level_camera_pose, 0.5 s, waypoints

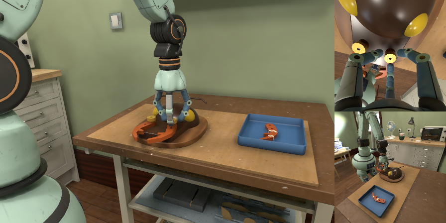R 2 251 653, 0 100 0, 80 0 -60, 38, tips 0 -27 147, 24 14 146, -23 14 146. Base. Camera 331, -2 33 94, 100 5 0
R500563413500600500580500440038t500500500i500500500m500500500 B500500500

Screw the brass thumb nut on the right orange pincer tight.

R500563413500600500590500544038t500499500
